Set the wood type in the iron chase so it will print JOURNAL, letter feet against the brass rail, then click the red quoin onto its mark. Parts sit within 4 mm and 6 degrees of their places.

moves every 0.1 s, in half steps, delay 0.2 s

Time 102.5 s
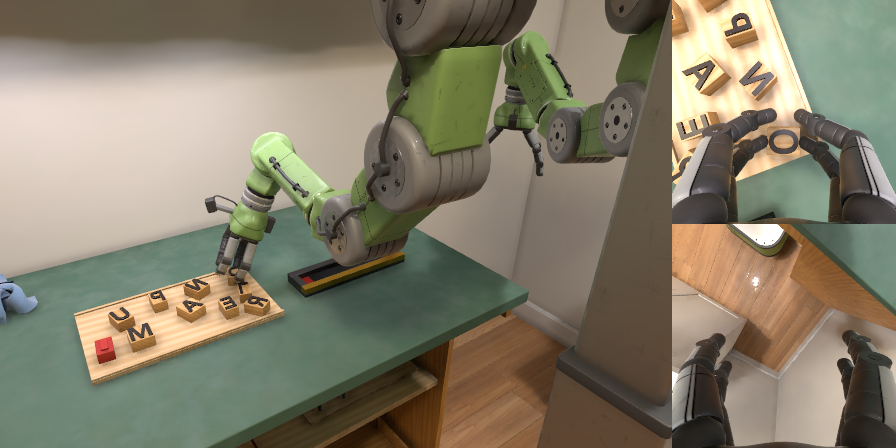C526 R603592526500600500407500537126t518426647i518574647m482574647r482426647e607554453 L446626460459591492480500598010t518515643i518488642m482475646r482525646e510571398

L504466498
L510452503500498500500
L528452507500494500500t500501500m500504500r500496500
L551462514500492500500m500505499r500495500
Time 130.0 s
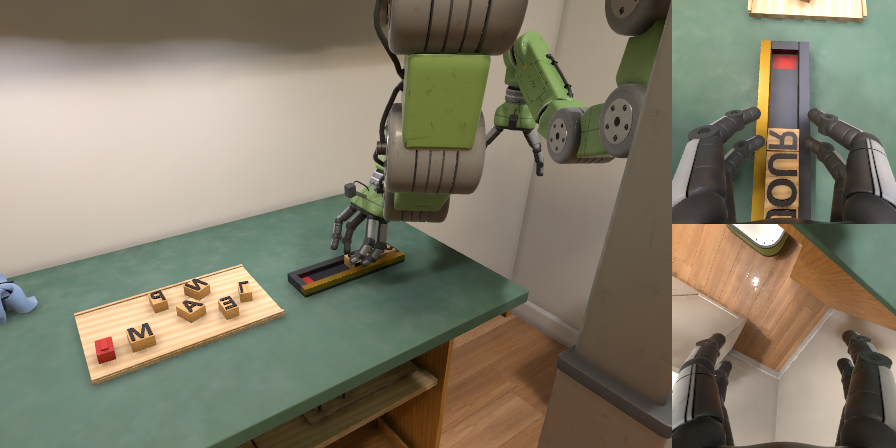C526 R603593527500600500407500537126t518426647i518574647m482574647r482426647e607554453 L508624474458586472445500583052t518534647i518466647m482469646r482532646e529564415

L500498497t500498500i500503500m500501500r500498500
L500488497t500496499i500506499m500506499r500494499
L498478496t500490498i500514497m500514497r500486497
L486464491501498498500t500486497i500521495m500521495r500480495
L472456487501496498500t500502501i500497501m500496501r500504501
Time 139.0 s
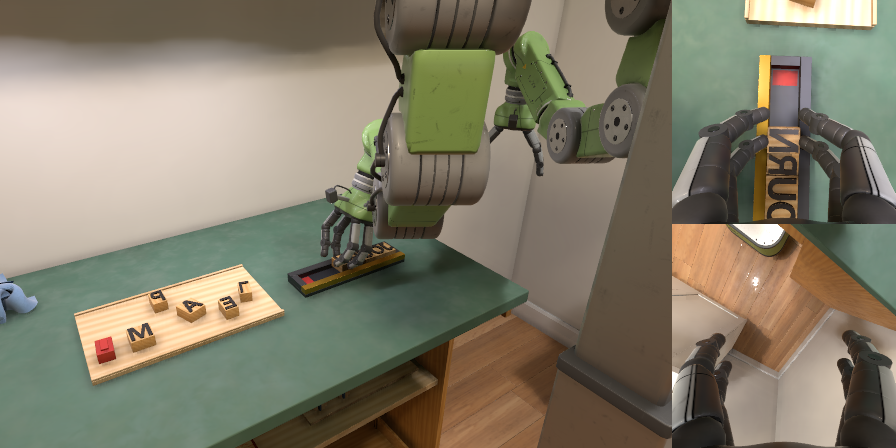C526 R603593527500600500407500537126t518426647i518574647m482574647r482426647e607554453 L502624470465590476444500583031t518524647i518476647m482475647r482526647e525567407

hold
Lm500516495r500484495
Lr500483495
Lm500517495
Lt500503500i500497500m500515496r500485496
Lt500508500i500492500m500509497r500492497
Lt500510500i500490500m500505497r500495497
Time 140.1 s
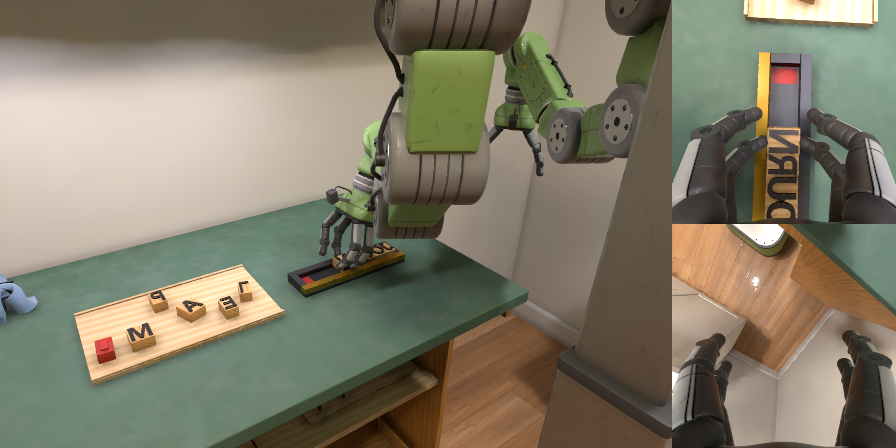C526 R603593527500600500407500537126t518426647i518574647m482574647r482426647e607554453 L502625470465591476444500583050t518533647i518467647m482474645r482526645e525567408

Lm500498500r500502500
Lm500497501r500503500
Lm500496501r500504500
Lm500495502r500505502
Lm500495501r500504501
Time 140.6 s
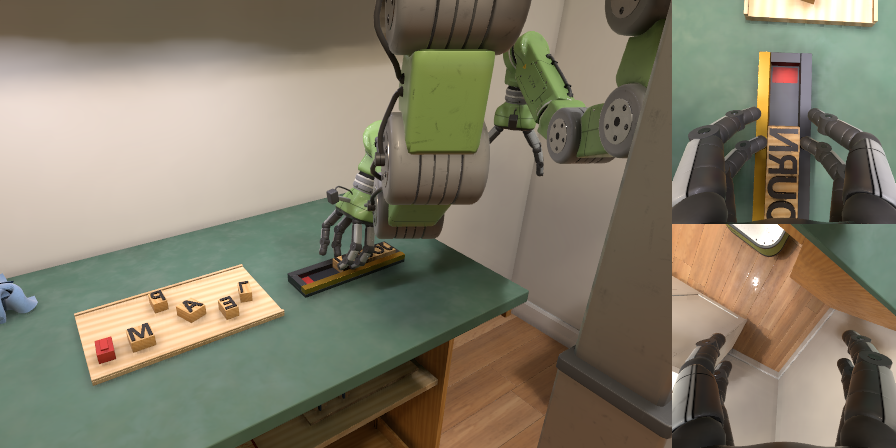C526 R603592527500600500407500537126t518426647i518574647m482574647r482426647e607554453 L502625470465591476444500583052t518534647i518466647m482472645r482528645e526567408

Lm500495501r500503501
hold
Lm500496501
L498498496t500497500i500502500m500500501r500499501
L498490496t500495499i500506499m500505500r500495500
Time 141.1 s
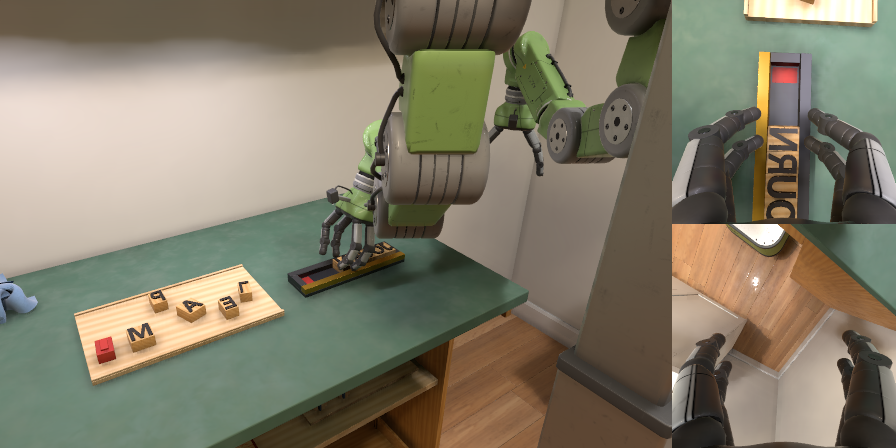C526 R603592527500600500407500537126t518426647i518574647m482574647r482426647e607554453 L502624470465591476444500583052t518534647i518466647m482467646r482533646e525567408

L498478496t500490498i500513498m500513498r500487498
L489464491t500499500i500501500m500501500r500499500
L474454484500496500500t500502500
L452460470500492500500t500505501m500494501
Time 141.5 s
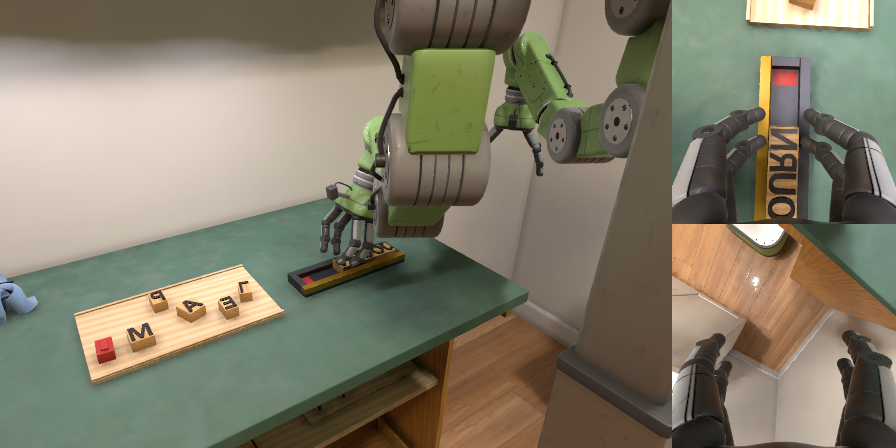C526 R603593527500600500407500537126t518426647i518574647m482574647r482426647e607554453 L502621470465591477444500583037t518527646i518474646m482473646r482526646e525567407

L430470460500490500500
L407484446500488500500
L394494437500484500500
L389500433498484499500
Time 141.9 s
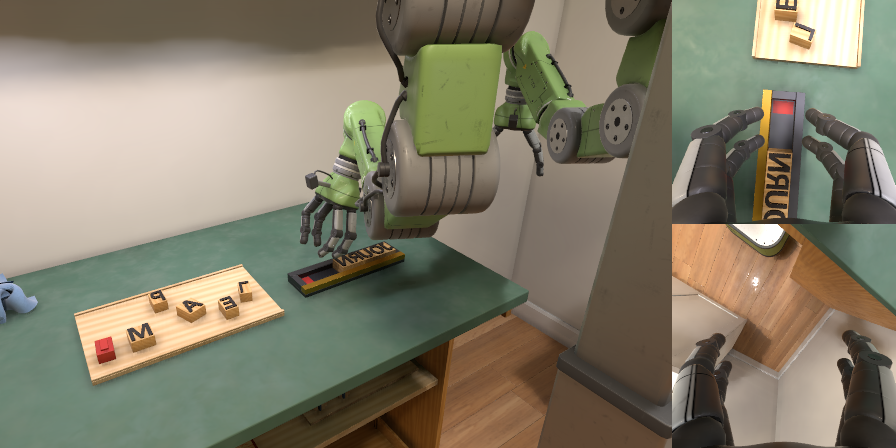C526 R603593527499600500407500537126t518426647i518574647m482574647r482426647e607554453 L490614463467591475440499580046t518531647i518469647m482469647r482531647e522565403

L388500435499484502500
L388500435499484502500
L386502434499484502500
L388506435499484502500
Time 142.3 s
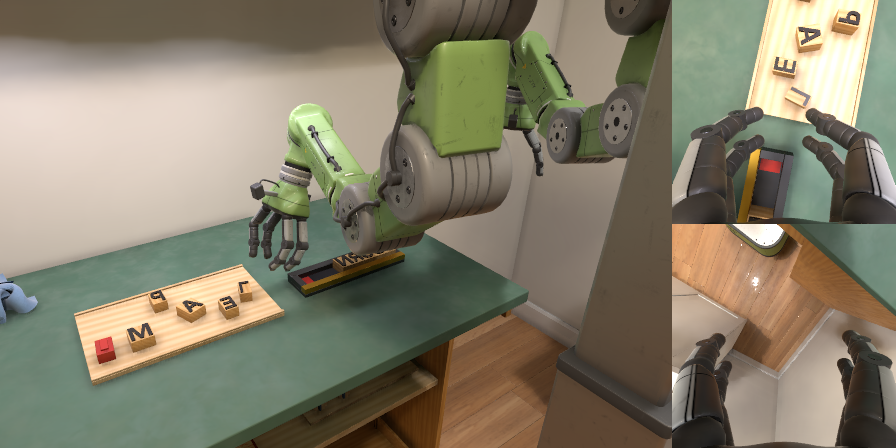C526 R603592526499600500407500537126t518426647i518574647m482574647r482426647e607554453 L466614449471591471430500572046t518531647i518469647m482469647r482531647e515567397

L391512437499484502500
L401514444500486503500
L418514452499488504500
L444512467499492504500
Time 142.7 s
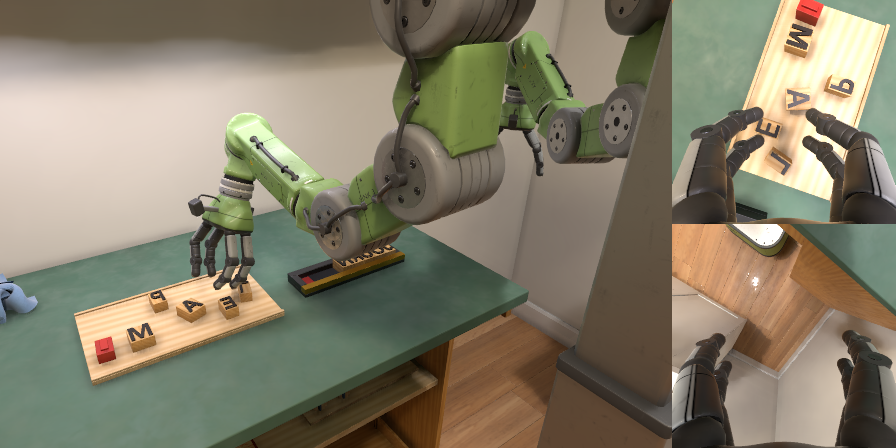C526 R603592526500600500407500537126t518426647i518574647m482574647r482426647e607554453 L440616434475591467421501562046t518531647i518469647m482468647r482531647e505567395

L467508480500496503500
L485504490
hold
L501498498500500500500
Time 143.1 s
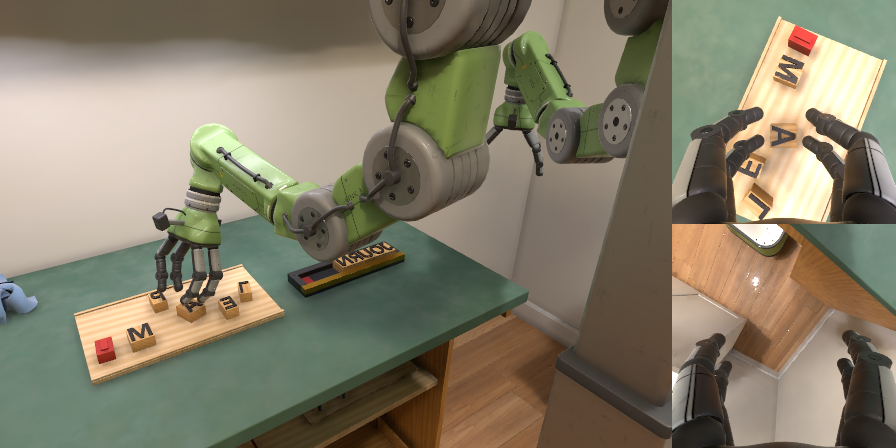C526 R603592526500600500407500537126t518426647i518574647m482574647r482426647e607554453 L432618429475591466419500559046t518531647i518469647m482468647r482531647e501567395

hold
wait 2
L503506500
L506516499
L504524498
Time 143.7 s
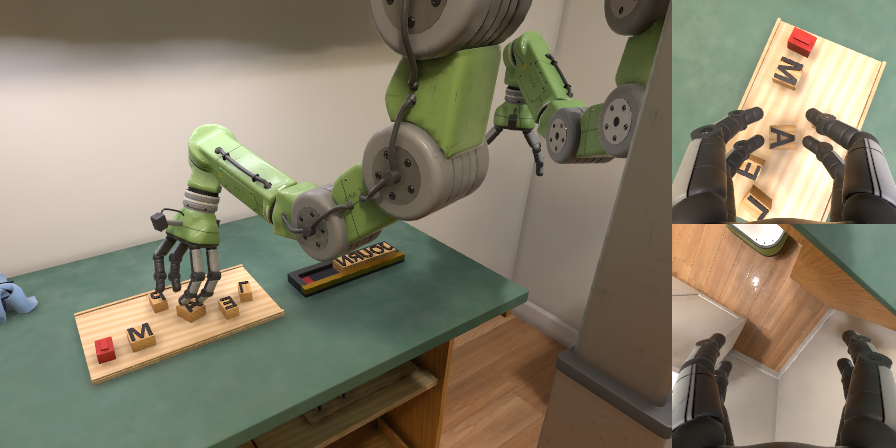C526 R603592526500600500407500537126t518426647i518574647m482574647r482426647e607554453 L432618429475591466419500559046t518531647i518469647m482468647r482531647e501567396

L501528498
L500526500
L501518498
L501510498
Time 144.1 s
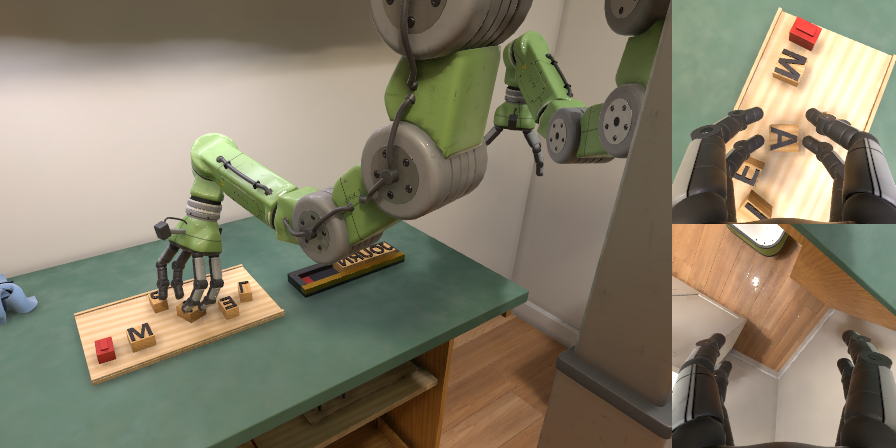C526 R603592526500600500407500537126t518426647i518574647m482574647r482426647e607554453 L432623429476591466419500559046t518531647i518469647m482468647r482531647e501568395

hold
hold
hold
Lt500495500i500505500m500505500r500495500
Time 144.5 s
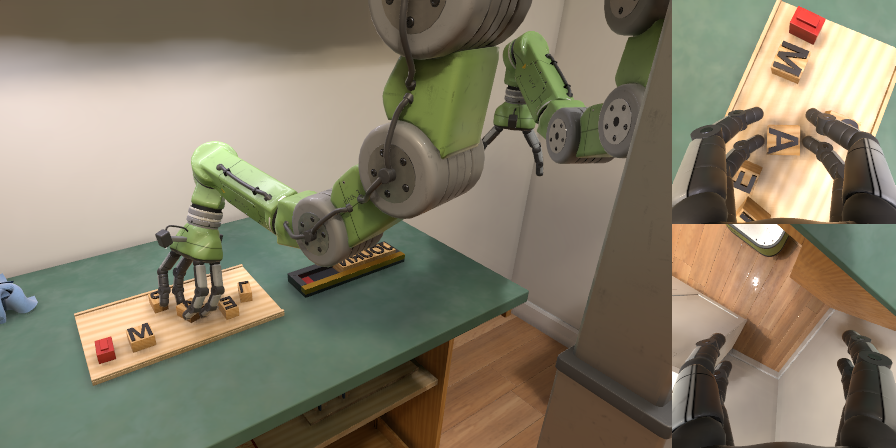C526 R603592526500600500407500537126t518426647i518574647m482574647r482426647e607554453 L432626430476591466419500558046t518531647i518469647m482468647r482531647e501569395

hold
Lt500495500i500505500m500505500r500495500
Lt500499500i500501500m500501500r500498500
Lt500494499i500509498m500509498r500490498
Lt500488496i500518494m500519494r500481494
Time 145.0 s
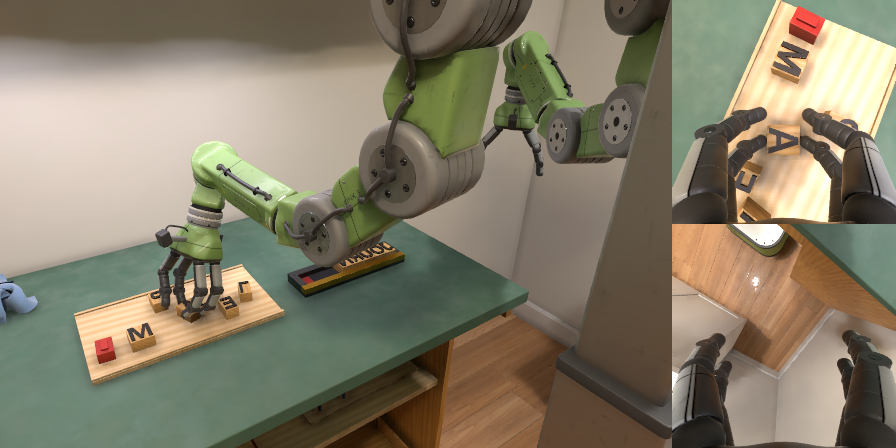C526 R603592526500600500407500537126t518426647i518574647m482574647r482426647e607554453 L432626430475591466419500559037t518526647i518474647m482472647r482527647e501569395

Lt500483494i500524491m500526490r500475490
Lt500503501i500496502m500503500r500499500
L501492498
L501480498i500484506
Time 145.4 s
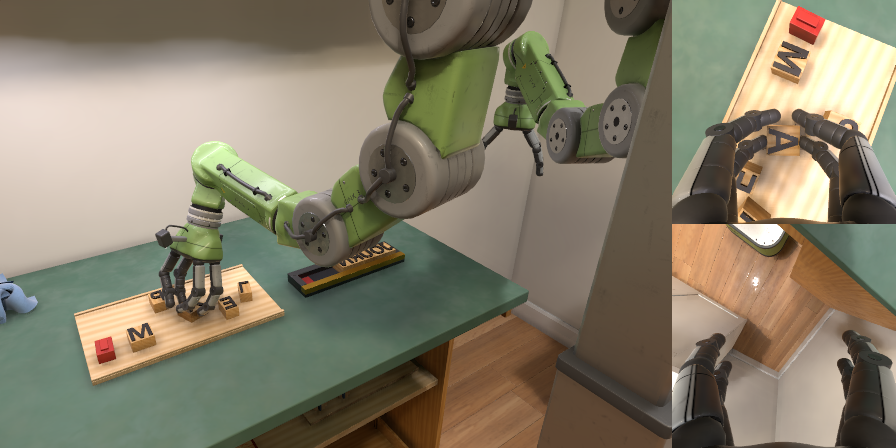C526 R603592526500600500407500537126t518426647i518574647m482574647r482426647e607554453 L432626430475591466419500559005t518513642i518492641m482474646r482525646e501569395

L503464500m500504500r500497500
L510452503
L525450511500502500500m500505499r500495499
L545460522500506500500m500505499
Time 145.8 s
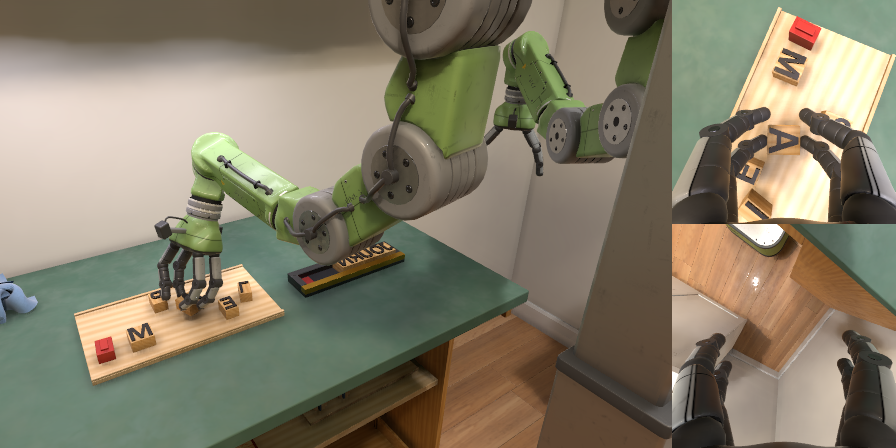C526 R603592526500600500407500537126t518426647i518574647m482574647r482426647e607554453 L433619430475591466419500559032t518524646i518476647m482474647r482527647e502567395

L567474535500510500500m500506499r500494499
L587490546498514499500
L597498552498516499500r500493499
L602500556500516500500m500507498r500493498
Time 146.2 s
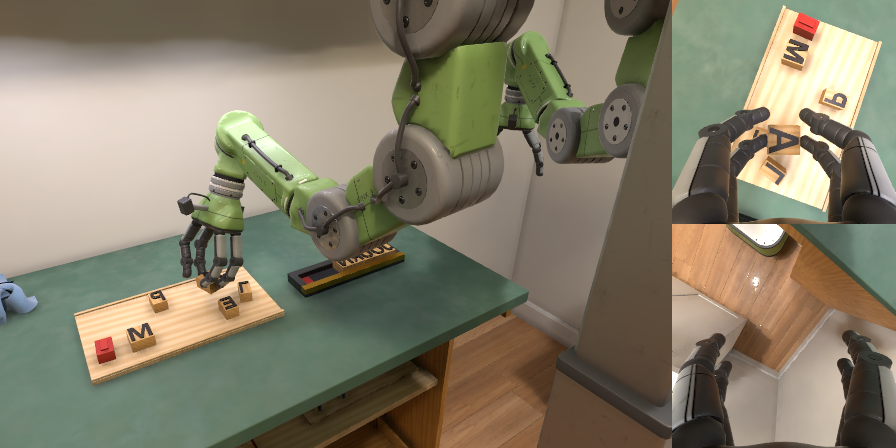C526 R603592526500600500407500537126t518426647i518574647m482574647r482426647e607554453 L446613437473591468424500565032t518524647i518476647m482474647r482527647e508567395

L603502557501516498500
L604504556500516497500r500492498
L603506555500516497500m500508498r500492498
L602510556500518500500
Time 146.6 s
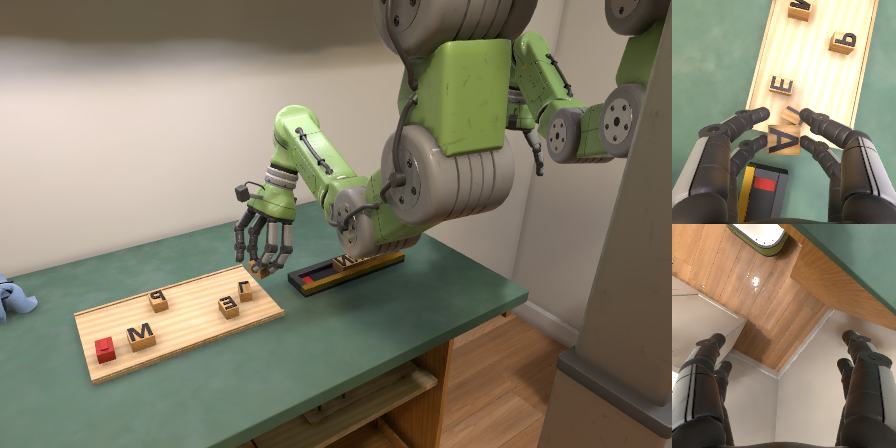C526 R603592527500600500407500537126t518426647i518574647m482574647r482426647e607554453 L465614449469591471431500572032t518524647i518476647m482474647r482526647e514567396

L597516552500516500500r500491498
L587518546501514498500
L567516535501510498500m500509497r500490497
L543512523501506498500
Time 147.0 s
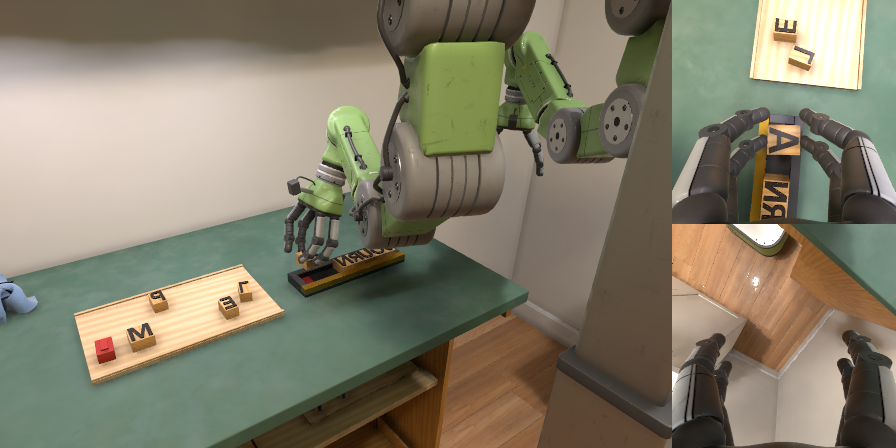C526 R603592527500600500407500537126t518426647i518574647m482574647r482426647e607554453 L488617462465590475441500581032t518524647i518476647m482474647r482526647e521567401

L522508511501504498500r500490497
Lm500510497r500490497
hold
Lm500511497r500489497
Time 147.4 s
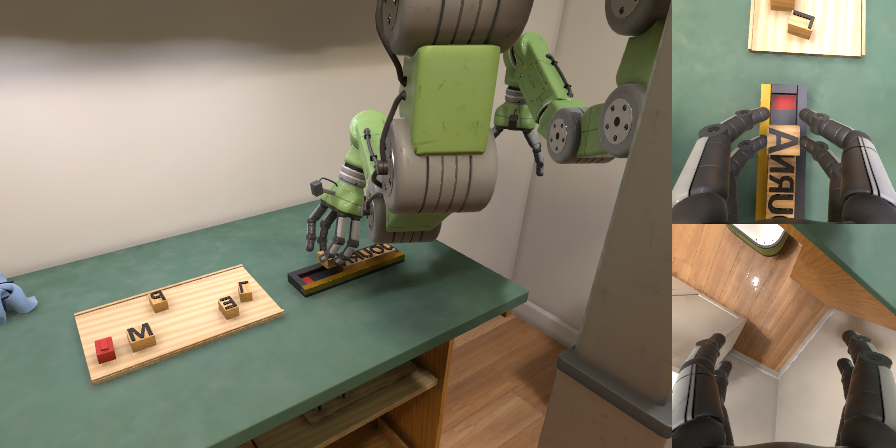C526 R603593527500600500407500537126t518426647i518574647m482574647r482426647e607554453 L495619465464590476444500583032t518524647i518476647m482474647r482525647e523567403

hold
Lm500512497
hold
Lr500488497
Lm500513497
hold
Lr500487497
Lm500513497
Lm500514497
hold
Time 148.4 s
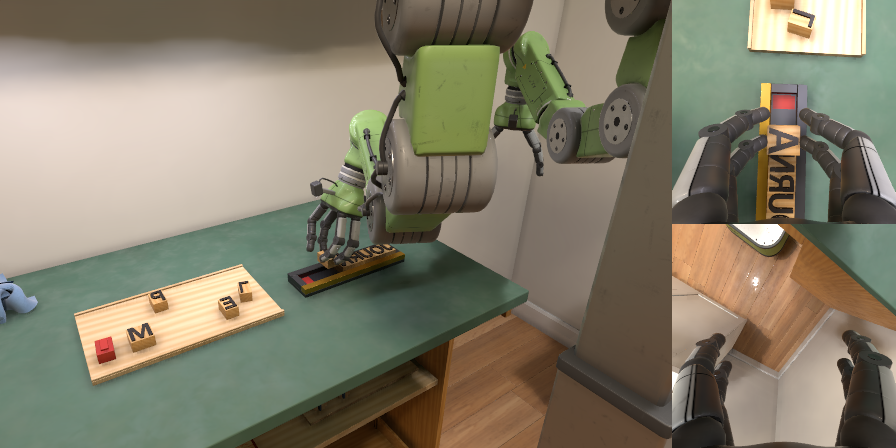C526 R603592527500600500407500537126t518426647i518574647m482574647r482426647e607554453 L495619465465591476444500583032t518524647i518476647m482474647r482526647e523567403

Lr500486496
Lm500514496
Lm500515496
Lr500485496
hold
L500504497
L500508497500502500500m500515495r500484495
L500512497m500516495
L500516497
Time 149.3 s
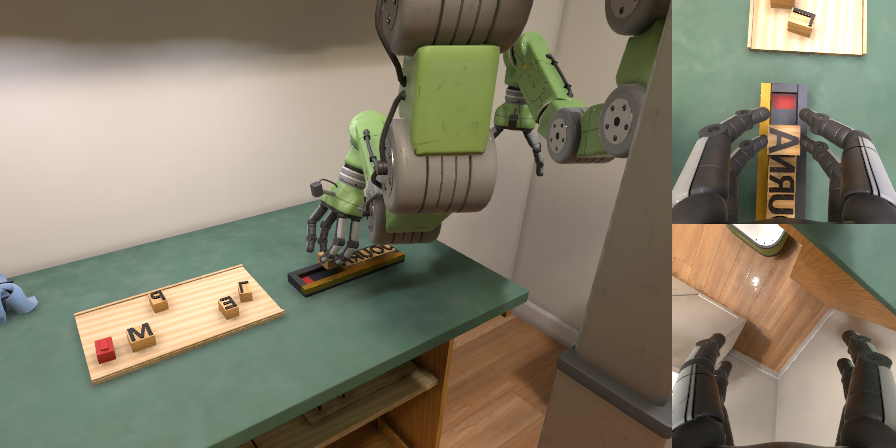C526 R603593527500600500407500537126t518426647i518574647m482574647r482426647e607554453 L495620465465590476444500583032t518524647i518476647m482475647r482526647e523567403

L500518497r500483495
L500516497m500516495
L501512498
L503508500
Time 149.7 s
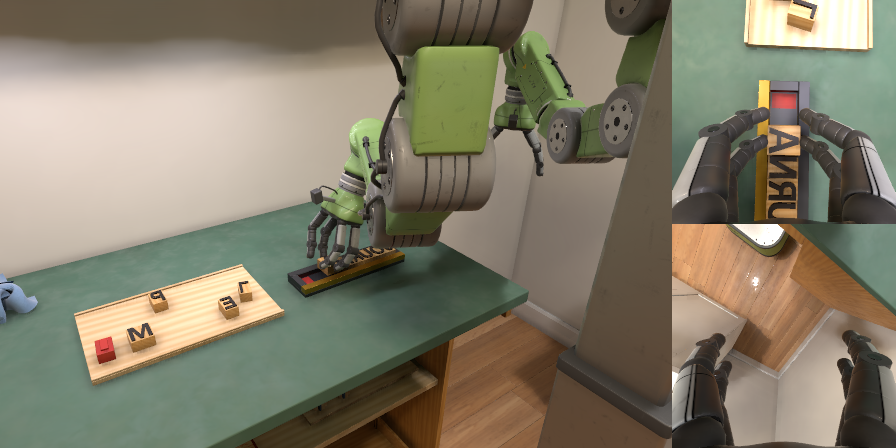C526 R603592527500600500407500537126t518426647i518574647m482574647r482426647e607554453 L495623465464590476445500583032t518524647i518476647m482475647r482526647e523569403

Lm500517494r500482494
hold
L501500498
hold
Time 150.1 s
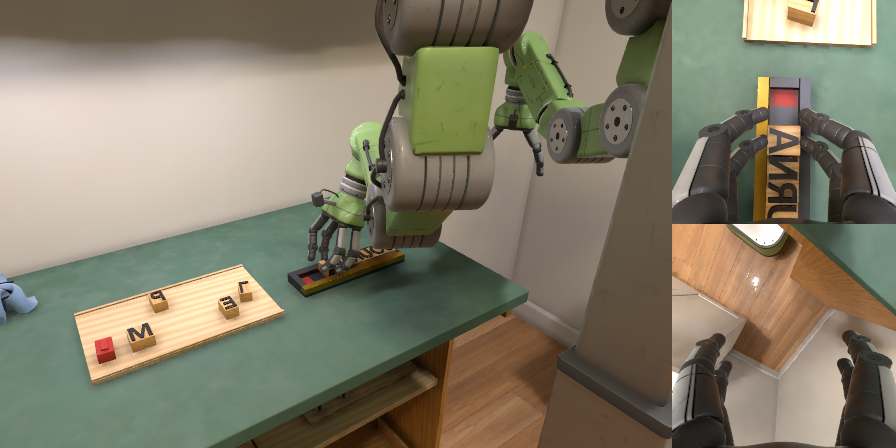C526 R603592526500600500407500537126t518426647i518574647m482574647r482426647e607554453 L495624465464590477445500583032t518524647i518476647m482475647r482525647e523569403

Lr500482494
Lm500518494r500481494
Lt500503500i500497500m500515495r500485495
Lt500509500i500491500m500508496r500491496
Lt500509500i500490500m500506497r500494496
Lm500504497r500495497
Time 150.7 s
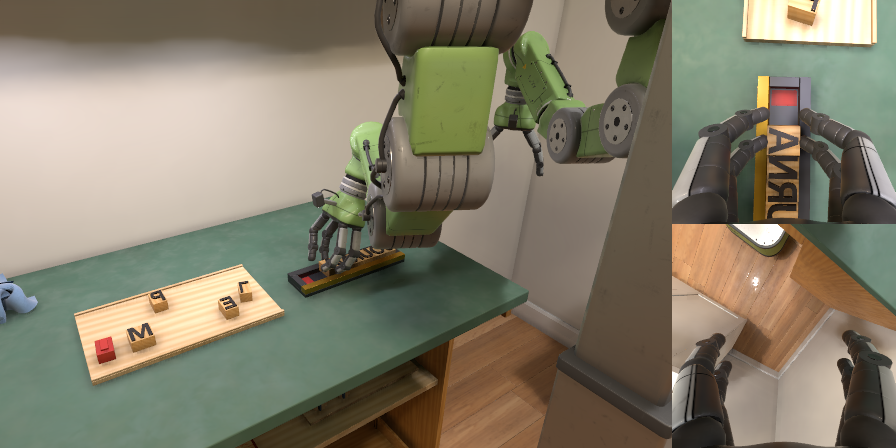C526 R603592527500600500407500537126t518426647i518574647m482574647r482426647e607554453 L495624466464591477445500583033t518525647i518476647m482475646r482525647e523569403

Lm500503498r500497498
Lm500502499r500498499
Lm500501499r500499499
Lm500499500r500501500
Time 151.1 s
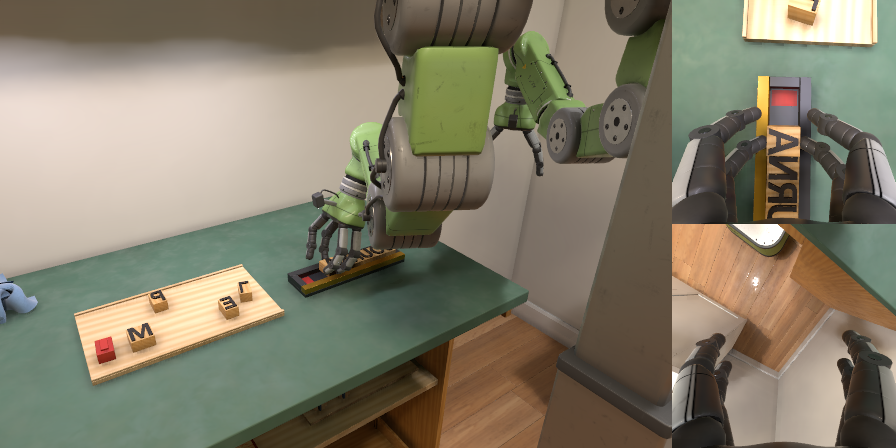C526 R603593527500600500407500537126t518426647i518574647m482574647r482426647e607554453 L495625466464590477445500583051t518534647i518466647m482473645r482526645e524569403

Lm500498500r500502500
Lm500497501r500503501
Lm500496501r500504501
Lm500495502r500505502
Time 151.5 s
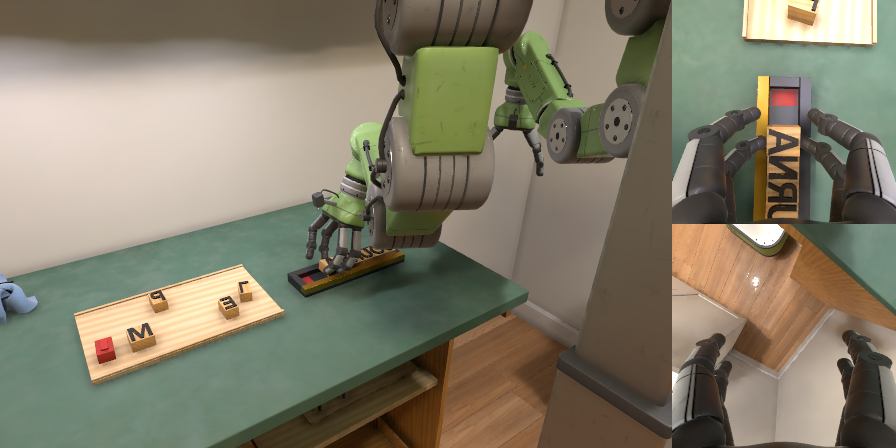C526 R603592527500600500407500537126t518426647i518574647m482574647r482426647e607554453 L495625466464590477445500583052t518534647i518466647m482472645r482527645e524569403

Lr500505501
Lm500497501
hold
L500498497t500498500i500503500m500501500r500498500
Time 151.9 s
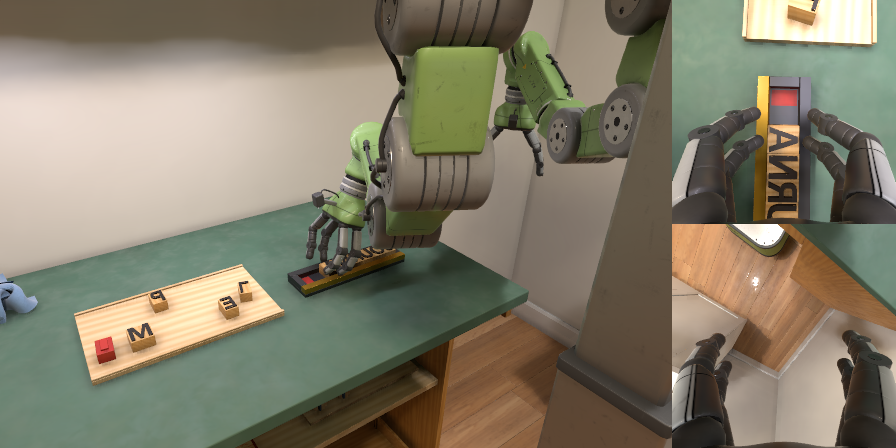C526 R603592527500600500407500537126t518426647i518574647m482574647r482426647e607554453 L495624466464590477445500583052t518534647i518466647m482468646r482532646e524569403

L500490497t500496499i500506499m500506499r500494499
L500478497t500491498i500514497m500514497r500486497
L497464495503494500500t500486497i500521495m500521495r500479495
L492456491507486498500t500502501i500497501m500496501r500503501
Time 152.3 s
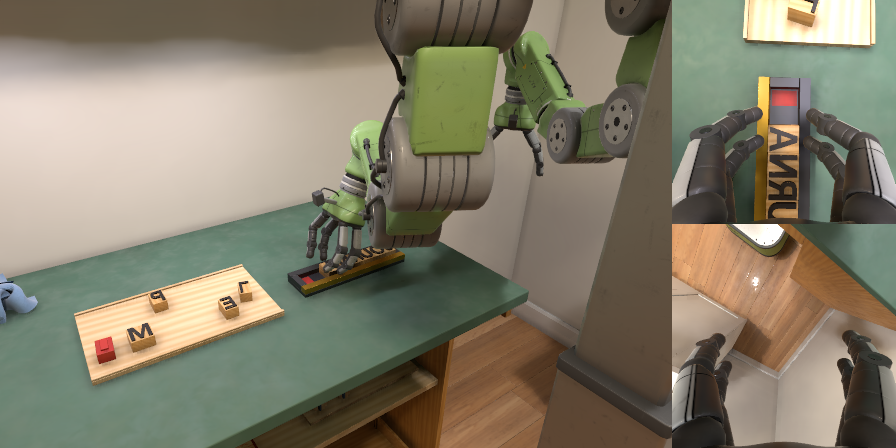C526 R603593527500600500407500537126t518426647i518574647m482574647r482426647e607554453 L495623466465591477445500583046t518531646i518469646m482470646r482531646e524569403

L485460487513472497500
L477472481518458497500
L469486474524442496500
L465496471528430495500
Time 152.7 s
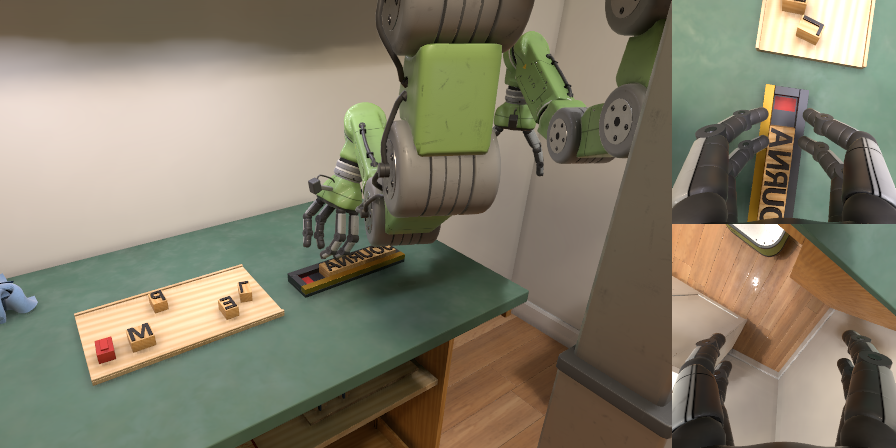C526 R603593527499600500407500537126t518426647i518574647m482574647r482426647e607554453 L493615464469593478433495574041t518530646i518472646m482472646r482528646e522567402

L464502468528418492500
L462504468527410489500
L460504470523406488500
L461502472520406485500
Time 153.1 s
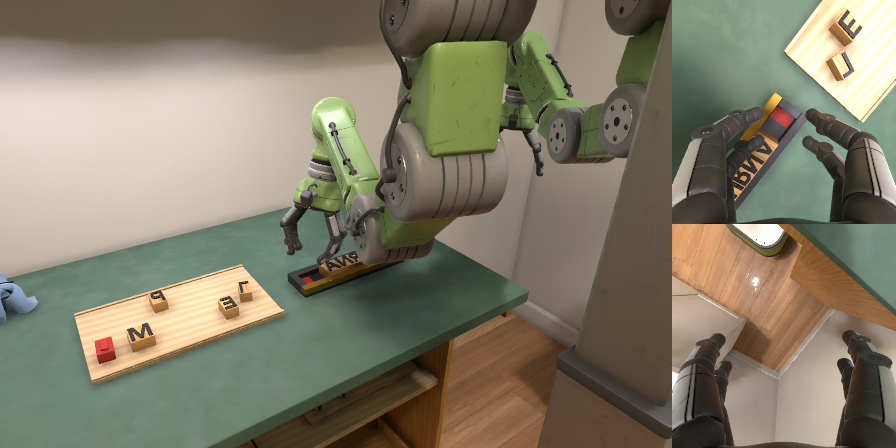C526 R603592527499600500407500537126t518426647i518574647m482574647r482426647e607554453 L486615458484598485404488526046t518531647i518469647m482469647r482531646e519570396

L461500475514404483500e474502491
L460498479509404479500
L459498481505404478500
L459498481501406477500
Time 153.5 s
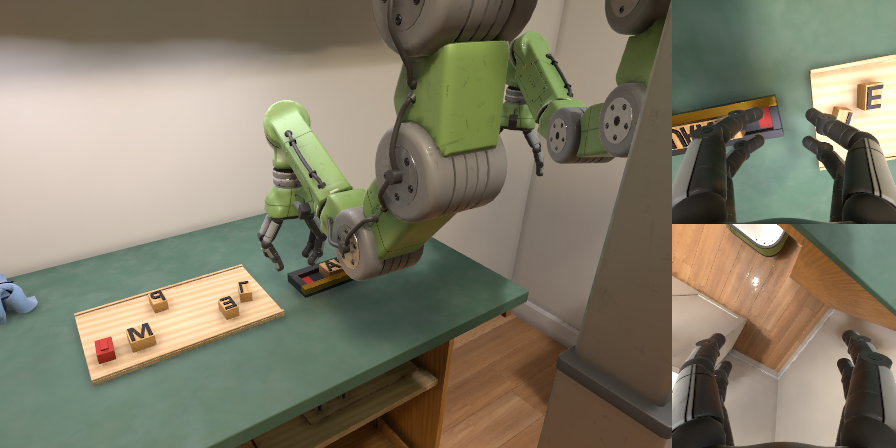C526 R603592527499600500407500537126t518426647i518574647m482574647r482426647e607554453 L478615453504600494410500455046t518531647i518469647m482469647r482531646e514573392

L456498484495406475500
L453498484492408472500
L453502487489414473500
L456508487488422474500
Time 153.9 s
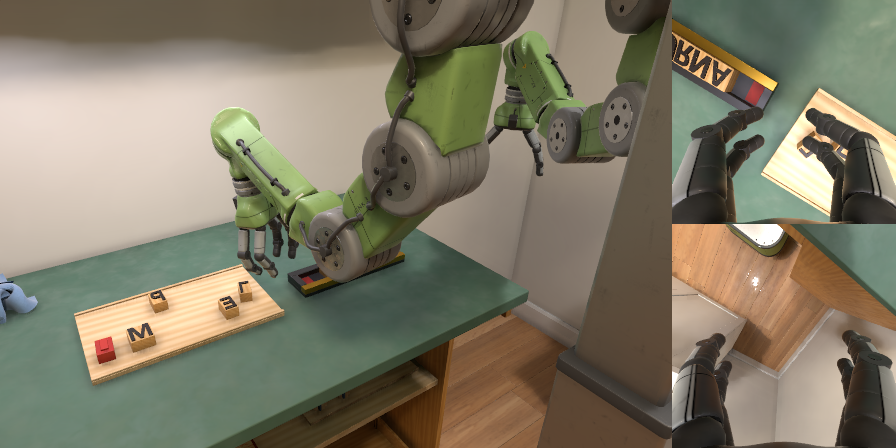C526 R603592526499600500407500537126t518426647i518574647m482574647r482426647e607554453 L470615450523597503463512408046t518531647i518469647m482469647r482531646e507573392

L462512489487436478500
L471512491488452483500
L480510493492468488500
L488506495495480493500
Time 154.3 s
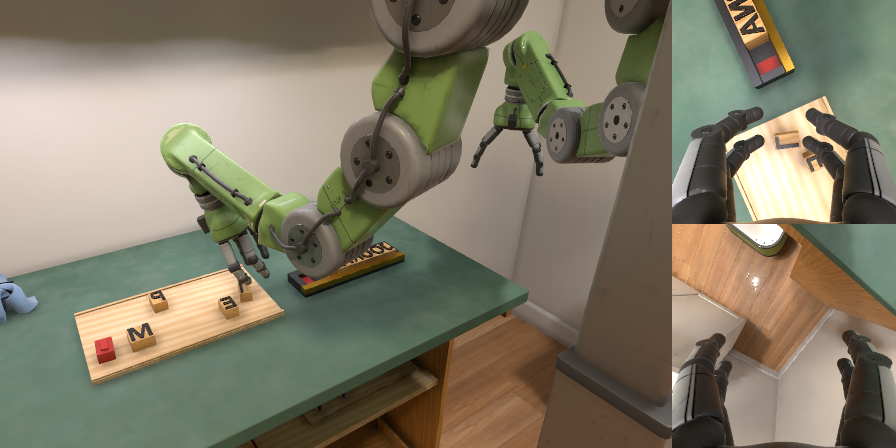C526 R603592526500600500407500537126t518426647i518574647m482574647r482426647e607554453 L461617448537592510517504401046t518531647i518469647m482469647r482531646e498571393

hold
L501500496500498500500
L501498498500500500500
L501498498
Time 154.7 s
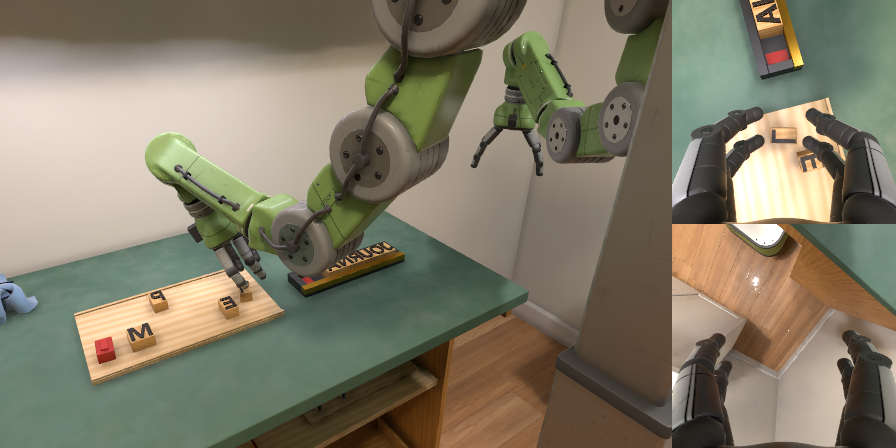C526 R603592526500600500407500537126t518426647i518574647m482574647r482426647e607554453 L459618448541591512529500404046t518531647i518469647m482469647r482531646e494571394

hold
hold
L501506498
L504514498
L504522498
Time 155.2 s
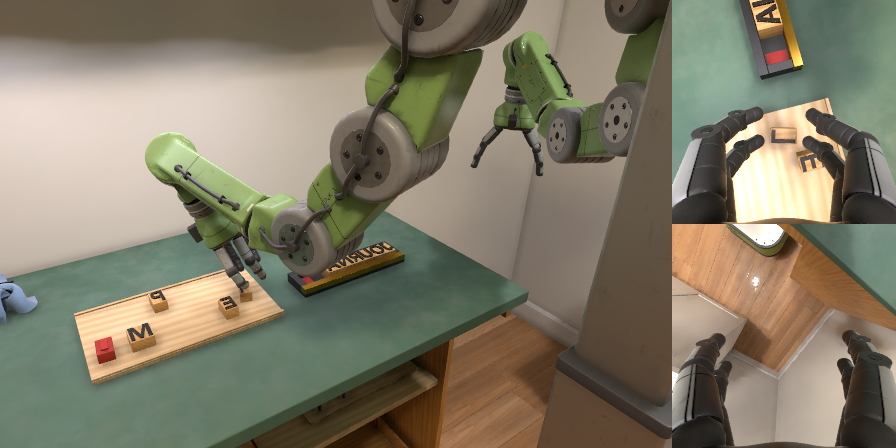C526 R603592526500600500407500537126t518426647i518574647m482574647r482426647e607554453 L459618448541591512529500404046t518531647i518469647m482469647r482531646e494571394

L501528498502498501500
L501526498
L501518498
hold
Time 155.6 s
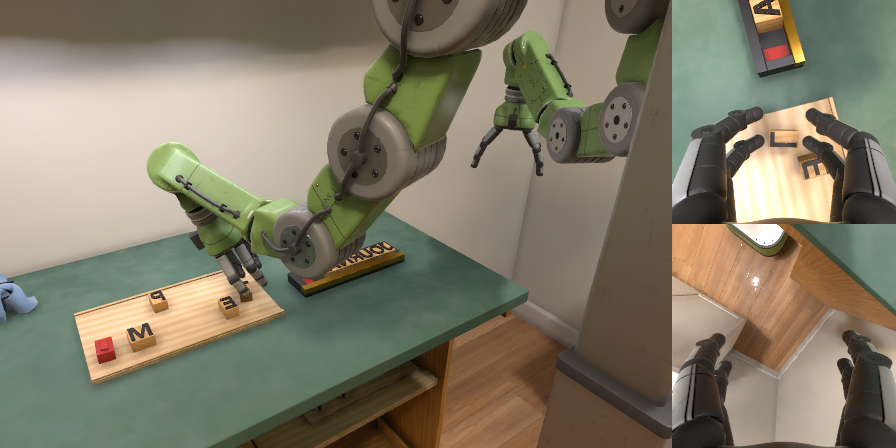C526 R603592526500600500407500537126t518426647i518574647m482574647r482426647e607554453 L459623448541591512529500404046t518531647i518469647m482469647r482531646e495572393

hold
hold
Lt500495500i500505500m500505500r500495500
hold
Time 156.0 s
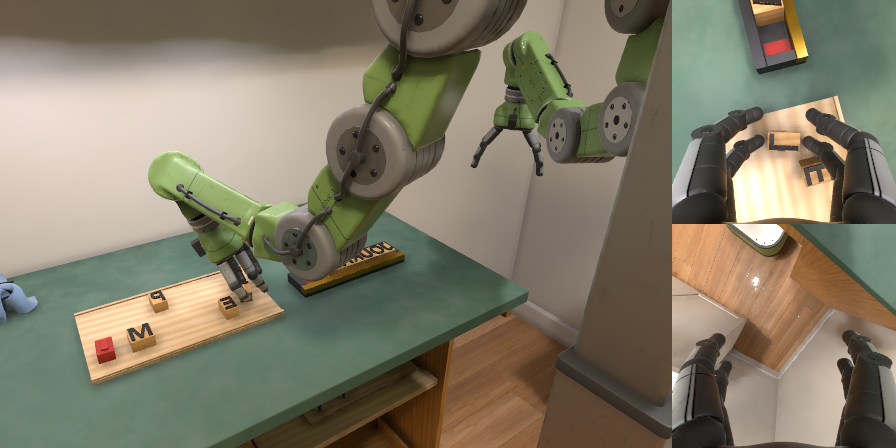C526 R603592526500600500407500537126t518426647i518574647m482574647r482426647e607554453 L459626448540591513530500405046t518531647i518469647m482469647r482531646e495572393

Lt500495500i500505500m500505500
Lt500499500i500502500m500501500r500499500
Lt500494499i500509498m500509498r500491498
Lt500487496i500519494m500519494r500481494
Lt500482493i500525490m500527490r500474490
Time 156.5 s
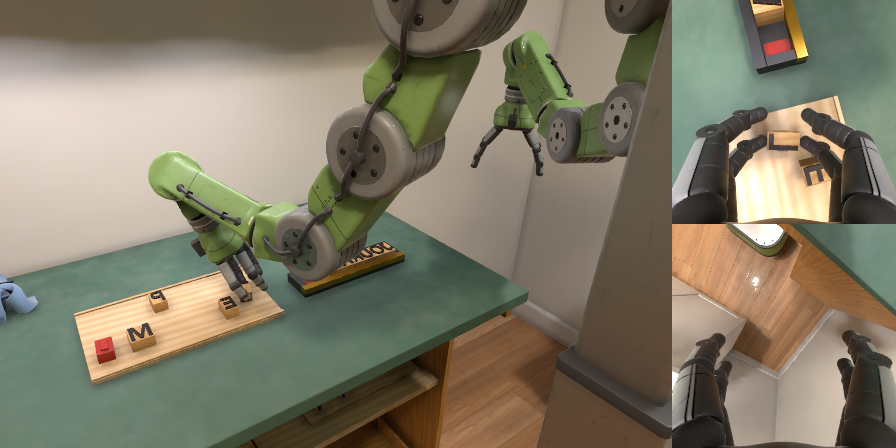C526 R603592526500600500407500537126t518426647i518574647m482574647r482426647e607554453 L459626448540591513530500405036t518526647i518474647m482473647r482527646e496572393

Lt500503501i500495501m500502500r500498500
L500494497r500498501
L501482498i500483506m500502501
L501466498500502500500m500504500
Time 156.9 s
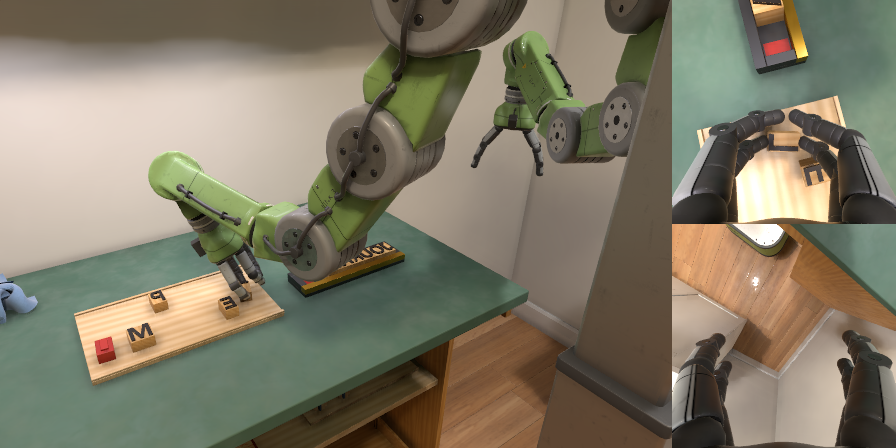C526 R603592526500600500407500537126t518426647i518574647m482574647r482426647e607554453 L459626448540591513530500405004t518513642i518493640m482475646r482525646e496572393

L504452498500506503500r500496500
L511452499503516505500m500505499r500495499
L517462501507528511500m500505499
L524476502510544516500r500494499
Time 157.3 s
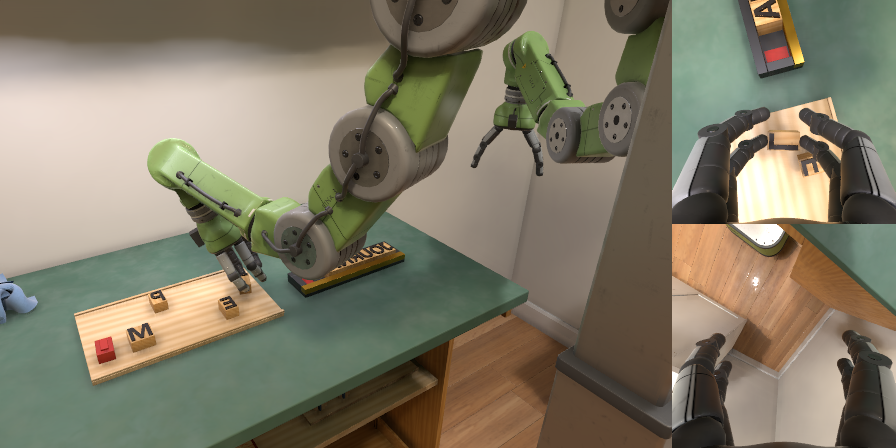C526 R603592526500600500407500537126t518426647i518574647m482574647r482426647e607554453 L459619448539591512528501404032t518524646i518476646m482474647r482527647e495572393

L533490501513560522500m500506499
L539500504512574526500r500494498
L540504505513586529500m500507498r500493498
L540502508508594528500
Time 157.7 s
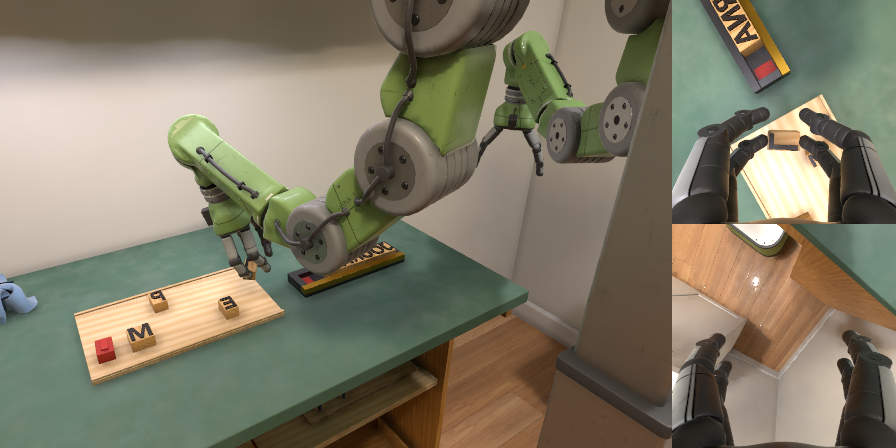C526 R603592526500600500407500537126t518426647i518574647m482574647r482426647e607554453 L465614448530595507489511401032t518524647i518476646m482474647r482526648e503570392

L539502506504596527500m500508498r500493498
L536502507499596526500r500492498
L534500510495596522500m500508498
L533498514489598519500m500509498
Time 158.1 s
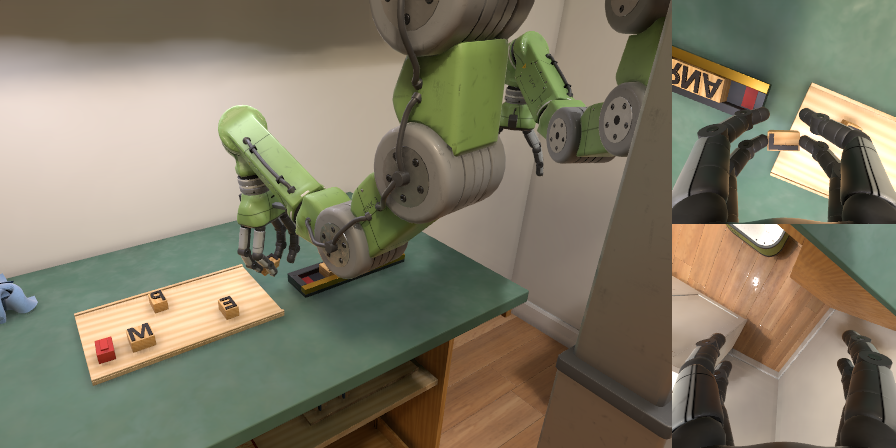C526 R603592526500600500407500537126t518426647i518574647m482574647r482426647e607554453 L472615450513599499433508426032t518524647i518476646m482474647r482526647e510571391

L531498516486598517500r500491498
L533498517480596515500
L533498520476596514500m500510497r500491497
L532500521471592510500r500490497
